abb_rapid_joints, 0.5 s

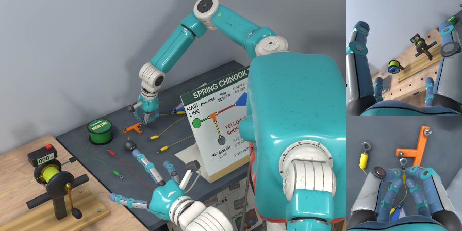R joints 77 76 -107 99 76 -50 133, 460 -452 43, 17 -15 -97, 6 -98 16, 8, tips 0 -11 121, 11 0 122, 0 11 123, -11 0 122. L joints 6 56 33 130 -75 56 -102, 394 322 431, 66 -75 -7, -74 -67 5, 126, tips 0 73 123, 73 0 123, 0 -73 123, -73 0 123. Torso joints 529. Base. Camera 278 1261 1258, 4 -82 -57, -100 -3 -3
T_ROB_R: MoveAbsJ [77.1,75.5,-107.1,99.1,75.9,-50.5,133.1], vmax, fine, tool0;
T_ROB_R: g_MoveTo 8.4;
T_ROB_R: Set_thumb [0.0,-10.6,121.4];
T_ROB_R: Set_index [10.7,0.0,122.4];
T_ROB_R: Set_middle [0.0,11.2,122.5];
T_ROB_R: Set_ring [-11.4,0.0,122.3];
T_ROB_L: MoveAbsJ [6.1,56.2,32.8,129.8,-74.6,56.0,-102.2], vmax, fine, tool0;
T_ROB_L: g_MoveTo 126.1;
T_ROB_L: Set_thumb [0.0,72.7,123.1];
T_ROB_L: Set_index [72.8,0.0,123.1];
T_ROB_L: Set_middle [0.0,-72.8,123.1];
T_ROB_L: Set_ring [-72.8,0.0,123.1];
Set_torso [529.5];
Set_base [0.0,0.0,0.0];

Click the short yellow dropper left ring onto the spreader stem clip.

T_ROB_R: MoveAbsJ [76.3,74.0,-107.0,98.3,74.5,-50.2,134.6], vmax, fine, tool0;
T_ROB_R: g_MoveTo 0.0;
T_ROB_R: Set_thumb [0.0,10.4,106.4];
T_ROB_R: Set_index [-20.3,0.0,95.4];
T_ROB_R: Set_middle [0.0,-20.9,95.5];
T_ROB_R: Set_ring [20.6,0.0,96.3];
Set_base [0.2,0.0,0.0];
